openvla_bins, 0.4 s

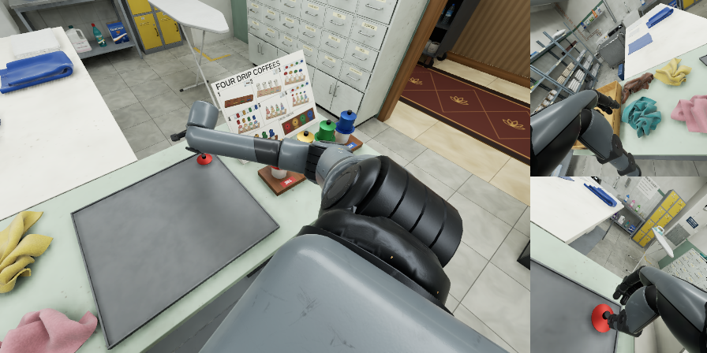R -234 -107 832, -2 62 78, -48 -69 54, 27, tips 16 25 123, 26 69 124, 6 68 124, -13 40 67. L -586 349 95, 0 64 77, 89 35 -30, 96, tips 17 13 122, 29 -106 123, 6 -107 125, -18 -107 121. Base. Head -52 50. Camera 659, 0 -64 -77

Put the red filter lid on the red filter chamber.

127 133 135 128 128 128 71 128 128 128 128 128 128 128 128 128 128 128 128 128 128 128 128 128 128 255 128 128 128 128 128 128 128 128 128 128 128 128 128 128 128 128 128
